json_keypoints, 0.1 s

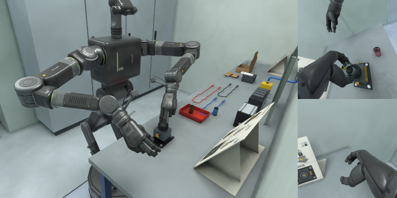R 536 -307 1047, 42 58 -69, 81 -59 0, 50, tips 15 14 124, 24 79 125, 6 79 125, -10 41 66, -21 39 59. L 418 -63 997, 0 1 -100, -45 89 0, 42, tips 15 -19 124, 24 -76 125, 5 -75 125, -10 -42 57, -22 -41 51. Base. Camera 844 -752 1516, -55 70 -46, 77 64 6
{"right": {"points": [485.6, -377.2, 1130.2, 507.9, -286.5, 1047.0, 564.8, -327.7, 1047.0], "thumb": [14.8, 13.9, 124.3], "index": [23.8, 79.0, 125.4], "middle": [6.4, 79.4, 125.1], "ring": [-9.8, 40.5, 66.1], "little": [-21.0, 39.2, 59.4]}, "left": {"points": [416.9, -64.4, 1116.6, 403.6, -35.9, 996.8, 431.5, -90.9, 996.5], "thumb": [15.2, -18.6, 124.3], "index": [23.7, -75.6, 125.2], "middle": [5.4, -75.0, 125.1], "ring": [-9.7, -41.7, 56.6], "little": [-21.5, -40.8, 51.3]}, "base": [0.0, 0.0, 0.000]}

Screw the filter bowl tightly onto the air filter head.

{"right": {"points": [485.2, -377.2, 1130.9, 507.5, -286.5, 1047.7, 564.5, -327.8, 1047.7], "index": [23.5, 78.5, 125.4], "middle": [6.4, 79.8, 125.1], "ring": [-9.9, 40.5, 65.5], "little": [-20.7, 39.3, 59.5]}, "left": {"points": [419.2, -64.7, 1116.6, 415.0, -41.7, 996.6, 423.5, -87.9, 996.7], "thumb": [17.6, -54.0, 113.2], "index": [21.7, -57.5, 121.2], "middle": [5.5, -58.0, 119.8], "ring": [-9.8, -41.8, 56.4], "little": [-21.0, -40.4, 51.6]}}
